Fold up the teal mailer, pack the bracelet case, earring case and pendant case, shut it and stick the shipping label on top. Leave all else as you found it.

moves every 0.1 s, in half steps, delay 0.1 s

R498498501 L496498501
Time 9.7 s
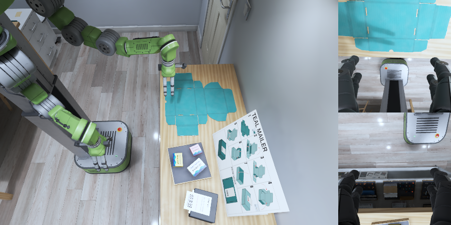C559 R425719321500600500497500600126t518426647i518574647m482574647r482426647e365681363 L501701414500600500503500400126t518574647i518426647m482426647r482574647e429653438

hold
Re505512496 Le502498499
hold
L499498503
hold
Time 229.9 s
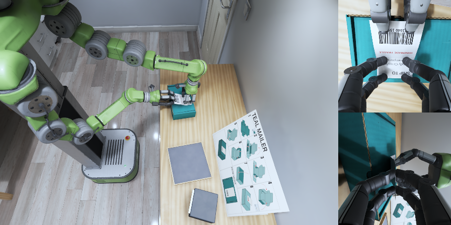C559 R508729407594531515531405505000t518496646i518506646m482506647r482496646e396702343 L528732410487599498484500599025t518521646i518480646m482480646r482520646e461658424

R500490500t500499500i500501500m500501500r500499500 Lt500499500i500501500m500502500r500498500
R500492500t500498500i500502500m500501500r500498500 Li500498501m500498501r500502501
R500492500t500498499i500502499m500502499r500498499 Lt500502501i500496501m500497502r500503502
R498492501t500494500i500506500m500506500r500494500 Lt500503501m500496502r500504502
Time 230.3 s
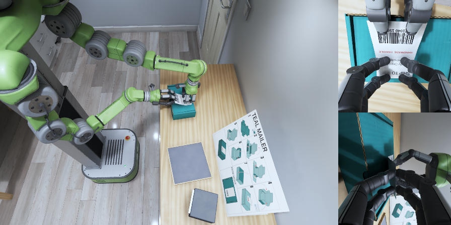C559 R509727408594531515531405505000t518493646i518509646m482508647r482493646e396702343 L528732411488599498484500599018t518518645i518484645m482484644r482516644e461658424

R497492499t500487500i500511501m500511500r500487500 Li500497501
R497492499t500481499i500516501m500516500r500481499 Lm500495502
R497492499t500475498i500518500m500518499r500475498 Li500498500
R500494500t500479498i500513500m500513500r500478498 Lt500502500i500497500m500493502r500506502
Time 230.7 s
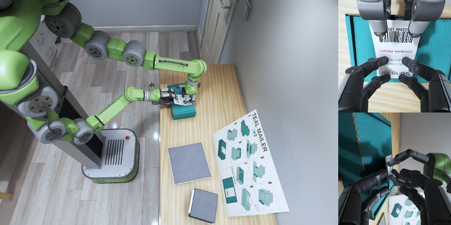C559 R509725408594531515530405505027t518478646i518520647m482519647r482479646e396702342 L528732411488599498484500599023t518520646i518481646m482485645r482516645e460658424

R500494500t500485499i500507500r500483498 Lm500491502r500507502
R500494500t500493500i500498500m500498500r500493500 Lm500490503r500508503
R497496499t500511500i500485496m500485496r500513499 Lm500489503r500509503
R497496499t500524497i500471490m500472490r500531494 Lm500489503r500510503
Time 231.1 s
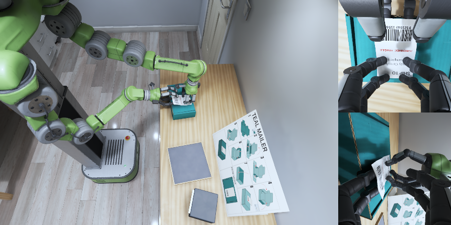C559 R509724408594531515531405505053t518459645i518528647m482528647r482462645e397701343 L528732410488599498484500599028t518522646i518478646m482483645r482517645e460658424

R498494501t500533492i500463483m500463483r500543486 Lm500489503r500511503
Rt500521494i500476489m500476489r500532488 Lm500489503r500511503
R497494499t500510498i500490498m500490498r500517495 Lm500491503r500509503
Rt500500503i500503506m500500504r500504502
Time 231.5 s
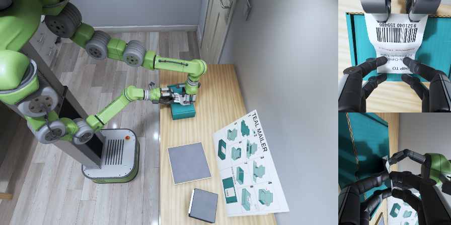C559 R509723408594531515531405505000t518487640i518499635m482501637r482490640e396701343 L528732410488599498484500599028t518522646i518478646m482478646r482522646e460658424

Rt500497504i500507507m500503505r500498503
Rt500495503i500509506m500506504r500496502 L492512503499500504500r500508502
Rt500493502i500509504m500506503r500493502 Lm500493502
Rt500494501i500508503m500508503r500493502
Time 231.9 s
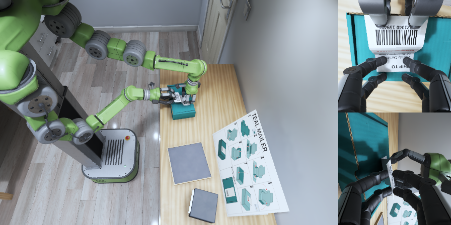C559 R509723407594531515530405505004t518484644i518504642m482504642r482489644e396701342 L528732410488599498484500599028t518522646i518478646m482477646r482522647e461658424

Rt500495501i500508502m500508503r500493502 L492510503
Rr500494502 L492502503
Rt500497501i500505501m500505502r500496501 L492490503
R498492501 L495482504
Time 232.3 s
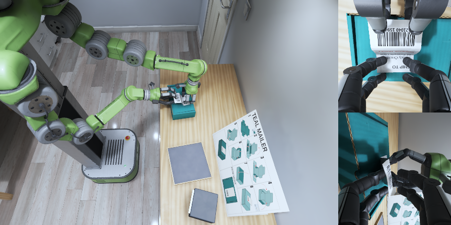C559 R509723407594531515531405505020t518477646i518513645m482513645r482480646e396701343 L528732411487599498484500599028t518522646i518478646m482475647r482526648e461658424

R496484499 L497476503m500501500r500499500
R494486500i500502501m500502500 L496480501m500505499r500494499
Rt500499500r500499500 Lm500506498r500493498
hold
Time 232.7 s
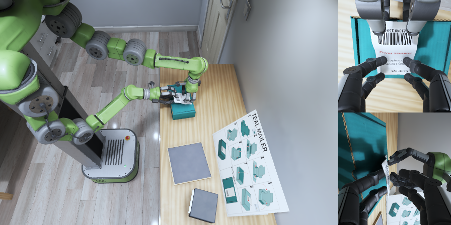C559 R509721407594531515531405505024t518476646i518516646m482515646r482479646e396701342 L528728411486599498484500599028t518522646i518478646m482474648r482526648e460656425

R500498500 Lm500503499
R500500500 L496502501
R498504501 L496510501
R496510499 L494520500
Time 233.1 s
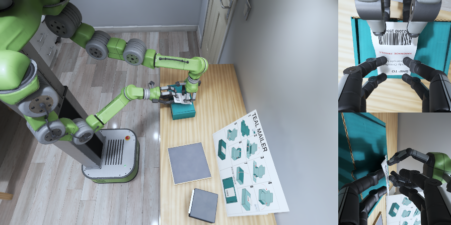C559 R509721408594531515531405505025t518475646i518516646m482516646r482478646e396701342 L528728411486599498484500599028t518522646i518478646m482477646r482523646e461656425

L496524499
L496524499
hold
R497500499 L494512500
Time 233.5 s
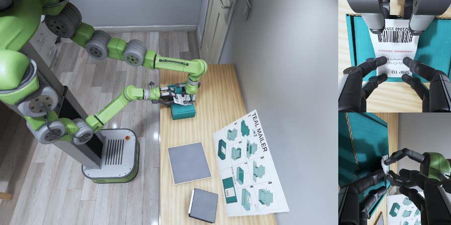C559 R508723407594531515530405505026t518475647i518516646m482516646r482477647e396701342 L528732411487599498484500599028t518522646i518478646m482479646r482522646e461657425

R489500498 Lm500499501
R475502496 Lr500499501
R462500494
R453498493
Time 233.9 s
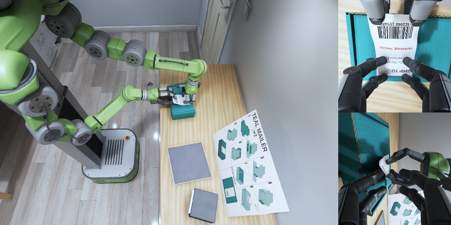C559 R505723407594531515530405505027t518474647i518516646m482516646r482477647e395701341 L528732411487599498484500599028t518522646i518478646m482479646r482522646e461658425

R451496493t500498500i500511500m500511501r500495500
R458496493t500494500i500513500m500514501r500493500 Lm500498502r500500502
R473496496i500512500r500493500
Rt501495500
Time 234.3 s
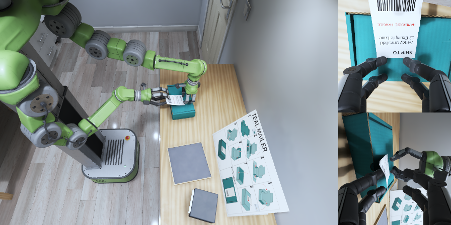C559 R496722405594531515530405505038t518471647i518526646m482526647r482473647e390701336 L528732411488599498484500599028t518522646i518478646m482479646r482521646e461658425

Lr500501501
Lm500497501
hold
hold
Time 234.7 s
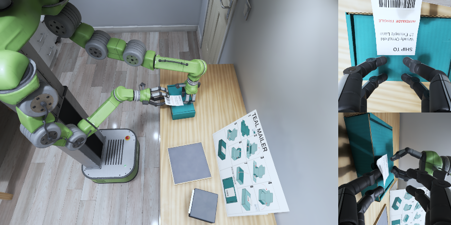C559 R496722405594531515530405505046t519468647i518530646m482530647r482470647e390701335 L528732411488599498484500599028t518522646i518478646m482479647r482521647e461658425

Rt500501500 L494490500e498502501
R500500500t499501500 L494470500m500496501r500502501
R508502499 L498468501m500498500r500501500
R515504501t499501500 L496482501m500501499r500500499
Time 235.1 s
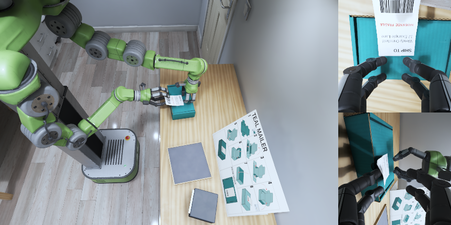C559 R496722405594531515531405505045t519469647i518530646m482530647r482470647e390701335 L528729411487599498484500599028t518522646i518478646m482476647r482522647e460658425

R520504502t500501500
R520504502
R513502500t500501500 Lm500501500
Rt500501500
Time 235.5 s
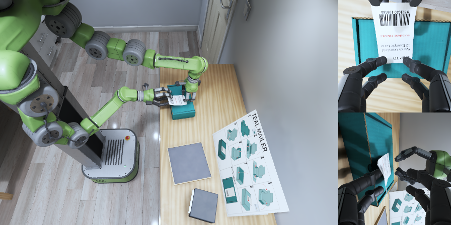C559 R501724406594531515530405505044t518469647i518530646m482530647r482470647e391702337 L528728411486599498484500599028t518522646i518478646m482477646r482522646e460657425

Rt500501500
hold
L496498499
hold
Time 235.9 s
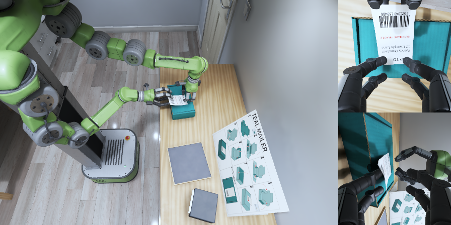C559 R501724406594531515531405505044t518470647i518530646m482530647r482470647e392702338 L528728411486599498484500599028t518522646i518478646m482478647r482522646e460657425

hold
R496498501
hold
hold
